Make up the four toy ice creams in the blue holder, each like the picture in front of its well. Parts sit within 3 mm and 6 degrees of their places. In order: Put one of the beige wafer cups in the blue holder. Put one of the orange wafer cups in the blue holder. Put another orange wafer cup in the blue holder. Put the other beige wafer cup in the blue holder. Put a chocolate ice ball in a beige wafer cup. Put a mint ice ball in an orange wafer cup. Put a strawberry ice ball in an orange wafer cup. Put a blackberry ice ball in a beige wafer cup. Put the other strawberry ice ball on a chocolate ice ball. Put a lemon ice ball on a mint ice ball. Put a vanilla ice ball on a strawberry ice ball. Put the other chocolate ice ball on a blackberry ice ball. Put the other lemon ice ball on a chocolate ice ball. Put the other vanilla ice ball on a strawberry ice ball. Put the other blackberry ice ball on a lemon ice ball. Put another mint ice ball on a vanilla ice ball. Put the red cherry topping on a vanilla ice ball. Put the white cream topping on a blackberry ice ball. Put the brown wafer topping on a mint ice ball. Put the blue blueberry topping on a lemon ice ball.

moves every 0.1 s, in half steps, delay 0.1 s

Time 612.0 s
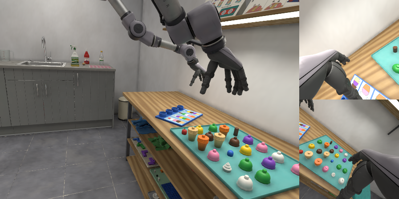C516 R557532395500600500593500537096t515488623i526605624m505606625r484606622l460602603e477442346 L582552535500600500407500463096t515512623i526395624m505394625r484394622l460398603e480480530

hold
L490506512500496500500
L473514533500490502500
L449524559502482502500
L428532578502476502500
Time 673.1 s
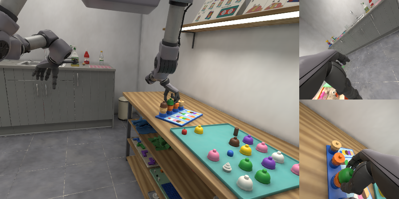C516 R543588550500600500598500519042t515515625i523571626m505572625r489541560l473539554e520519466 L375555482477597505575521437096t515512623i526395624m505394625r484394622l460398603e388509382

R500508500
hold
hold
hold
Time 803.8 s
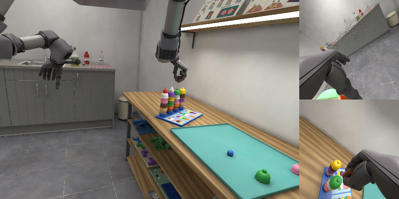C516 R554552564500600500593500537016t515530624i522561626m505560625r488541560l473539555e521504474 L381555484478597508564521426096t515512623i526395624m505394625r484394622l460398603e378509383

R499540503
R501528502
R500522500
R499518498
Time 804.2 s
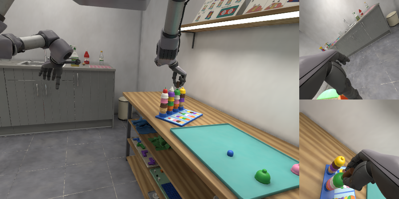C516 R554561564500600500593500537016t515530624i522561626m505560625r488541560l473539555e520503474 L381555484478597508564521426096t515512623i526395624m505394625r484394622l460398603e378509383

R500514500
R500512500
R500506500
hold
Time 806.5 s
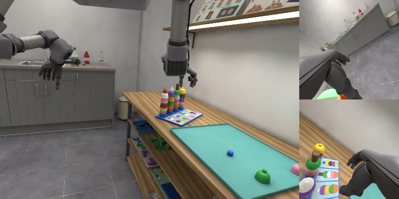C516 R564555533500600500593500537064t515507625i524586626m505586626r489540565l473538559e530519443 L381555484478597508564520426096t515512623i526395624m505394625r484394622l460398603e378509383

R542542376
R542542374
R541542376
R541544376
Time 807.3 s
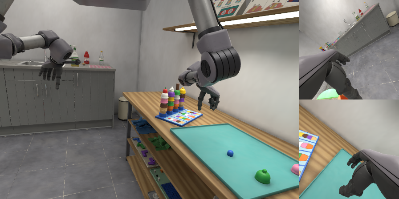C516 R582574479500600500593500537065t515507625i524586626m505586626r489540566l473538559e555510389 L381555484478597508564520426096t515512623i526395624m505394625r484394622l460398603e377509383

R541548378
R541548378
R537546386
R533542398
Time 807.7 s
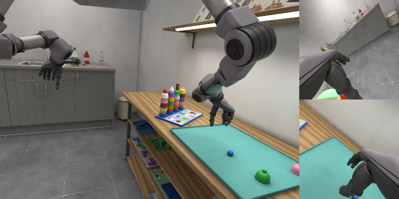C516 R591585452500600500593500537065t515507625i524586626m505586626r489540566l473538559e563495372 L381555484478597508564520426096t515512623i526395624m505394625r484394622l460398603e377509383

R528536414
R521526436
R512516462
R509510476
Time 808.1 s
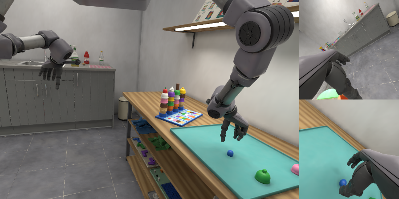C516 R597592434500600500593500537065t515507625i524586626m505586626r489540566l473538559e565488366 L381555484478597508564521426096t515512623i526395624m505394625r484394622l460398603e378509383

R504504488
R503502495
hold
R500500500
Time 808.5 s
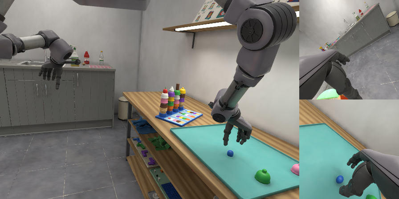C516 R598594430500600500593500537065t515507625i524586626m505586626r489540566l473538559e565487365 L381555484478597508564521426096t515512623i526395624m505394625r484394622l460398603e378509383

hold
hold
R498524501t500503500i500498500m500496500
R499548503t500507500i499494500m500493500
R495554504t500510500i499491500m500490500
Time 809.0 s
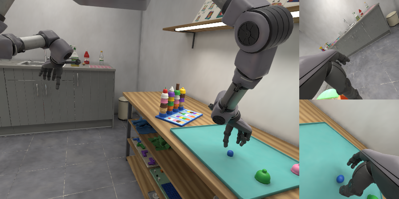C516 R598597430500600500593500537062t515508625i524585626m505584626r489540566l473538559e564489366 L381555484478597508564521426096t515512623i526395624m505394625r484394622l460398603e378509383

R498546501t500511500i499490500m500489500
R500532500t500510500i499490500m500489500
R500518500t500510500i499489500m500489500
R501508502t500510500i499489500m500489500
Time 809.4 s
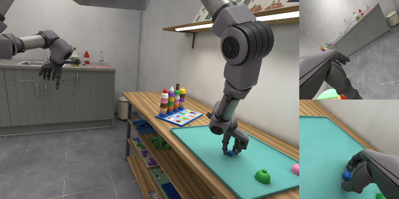C516 R597606430500600500593500537036t515521625i523573626m505571626r489540566l473538559e559496370 L381555484478597508564521426096t515512623i526395624m505394625r484394622l460398603e378509383

Rt500510500i499493500m500494500
R500500500t500504499i499493499m500494499
Rt500501499i500497499m500497498
Rt501504498i500497499m500496498r500500498l500500498
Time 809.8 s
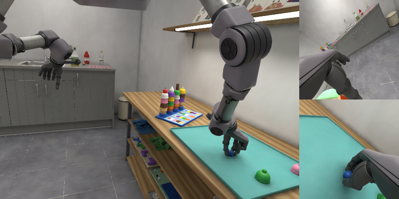C516 R597606431500600500593500537021t515527625i522563626m505563626r489540566l473538559e558497371 L381555484478597508564521426096t515512623i526395624m505394625r484394622l460398603e378509383

Ri500499500m500498499r500500497
Rl500500497
Rt500504499r500500497
R500498500i500498499r500501498l500501498
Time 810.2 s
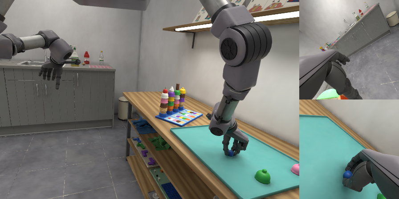C516 R597606431500600500593500537021t515528624i522564626m505563625r489540563l473538557e558497371 L381555484478597508564521426096t515512623i526395624m505394625r484394622l460398603e378509383

R498480507500498500500
R496460520500496500500
R491450549500492500500
R484450577500488500500
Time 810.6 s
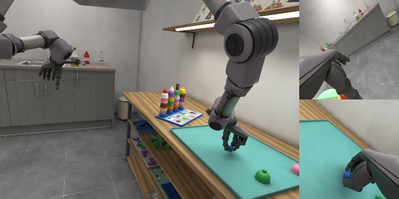C516 R597601434500600500592500539021t515527624i522563625m505563625r489541561l473539555e560495369 L381555484478597508564521426096t515512623i526395624m505394625r484394622l460398603e378509383

R478448604500482500500
R476446616500480500500
R475446618500480500500
R473448621500480500500
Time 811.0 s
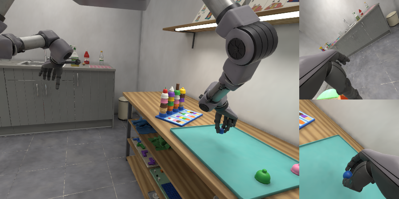C516 R592589456500600500586500551021t515527624i522563625m505563625r489541561l473539555e563496374 L381555484478597508564521426096t515512623i526395624m505394625r484394622l460398603e378509383

R474448623500480500500
R474446623500480500500
R473446621500478500500
R475450618500480500500
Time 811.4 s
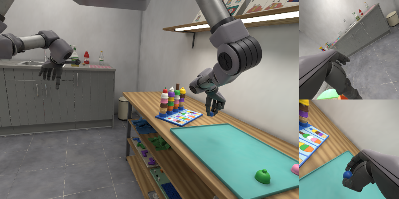C516 R586578483500600500578500563021t515527624i522563625m505563625r489541561l473539555e564504386 L381555484478597508564521426096t515512623i526395624m505394625r484394622l460398603e378509383

R475450618502480499500
R474448623502478499500
R475452620500480500500
R475452620500480500500
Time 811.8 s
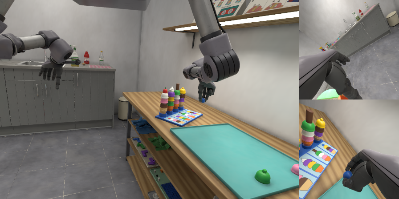C516 R582568505500600500568500573021t515527624i522563625m505563625r489541561l473539555e560512405 L381555484478597509564521426096t515512623i526395624m505394625r484394622l460398603e378509383

R474452623500480500500
R473454621499480498500
R473454621499480498500
R475456620502478499500
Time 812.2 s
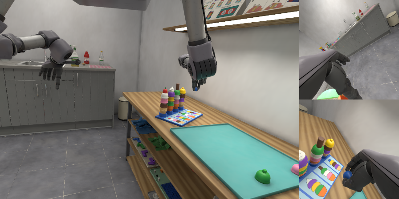C516 R576558532500600499556501583021t515527624i522563625m505563625r489541561l473539555e552516431 L381555484478597509564521426096t515512623i526395624m505394625r484394622l460398603e378509383

R475458620502478499500
R475464620502480499500
R475478618500482500500t499504500m500497499r500500499
R477494607500482500500l500500499
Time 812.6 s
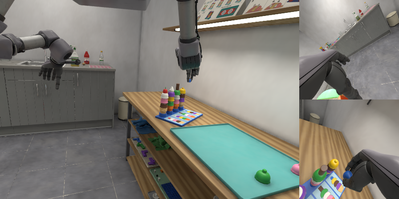C516 R570549559500600500542500591021t515527624i522563625m505563625r489541561l473539555e544511457 L381555484478597509564521426096t515512623i526395624m505394625r484394622l460398603e378509383

R481508580502486499500t499505499
R489516550502492499500t500505499
R494518525502496499500
R498514513
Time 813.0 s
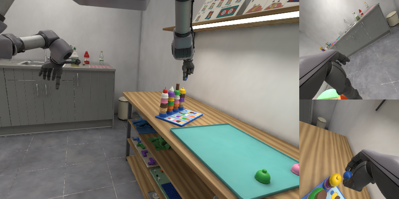C516 R566550577500600499532501595021t514527624i522563625m505563625r488541560l473539554e538500475 L381555484478597508564521426096t515512623i526395624m505394625r484394622l460398603e378509383

R499510504
R501506502
hold
hold
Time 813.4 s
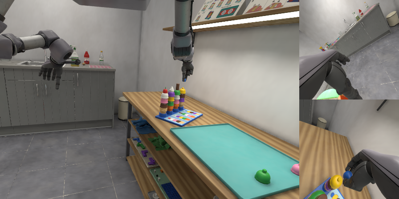C516 R566552579500600500532500595021t514527624i522563625m505563625r488541560l473539554e537499477 L381555484478597508564521426096t515512623i526395624m505394625r484394622l460398603e378509383

hold
hold
Rt501504499i500499500
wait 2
R499520503
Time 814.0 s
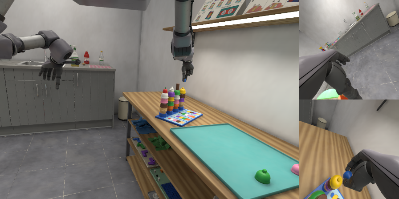C516 R566552579500600500532500595021t514527624i522563625m505563625r488541560l473539554e537499477 L381555484478597508564521426096t515512623i526395624m505394625r484394622l460398603e378509383

R497542503
R496546501
R498538501
R500528500
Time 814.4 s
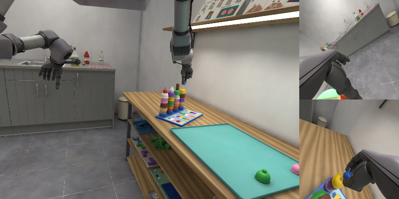C516 R566559579500600500532500595021t515527624i522563625m505563625r488541560l473539554e536497479 L381555484478597508564521426096t515512623i526395624m505394625r484394622l460398603e378509383

R500520500
R500518500
R498514501
R500510500
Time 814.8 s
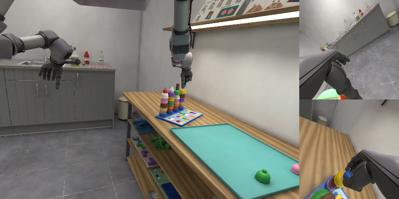C516 R566563579500600500532500595021t515527624i522563625m505563625r488541560l473539554e536496481 L381555484478597508564521426096t515512623i526395624m505394625r484394622l460398603e378509383

R500506500
R500504500
hold
hold
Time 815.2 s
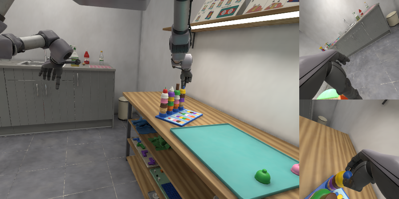C516 R565566579500600500532500595021t515527624i522563625m505563625r488541560l473539554e535495481 L381555484478597508564521426096t515512623i526395624m505394625r484394622l460398603e378509383

hold
Rt500502500i500499500m500499500
R500502500t500501500i500499500m500499500
Rt500499500i500501500m500501500
R500502500
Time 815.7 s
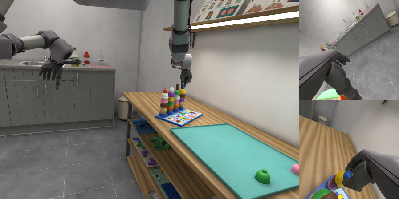C516 R565566579500600500532500595022t515527624i522563626m505563626r488541560l473539554e535495482 L381555484478597508564521426096t515512623i526395624m505394625r484394622l460398603e378509383

R500498500t500499500i500502500m500502500
R500490500t500499500i500502500
R500476500t500495500i501505500m500505500
R498462501t500492500i501509500m500509500r500499503l500499503
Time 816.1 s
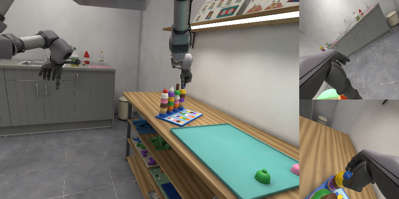C516 R565565579500600500532500595024t514526624i522565626m505565626r488541560l473539554e535495481 L381555484478597508564521426096t515512623i526395624m505394625r484394622l460398603e378509383

R488438502t500490500i501511500m500511500r500499504l500499504
R472424503t501489500i501511500m500512500r500499504l500499504
R437434509t501489500i501511500m500511500r500500503
R405456513t500491500i501509500m500509500
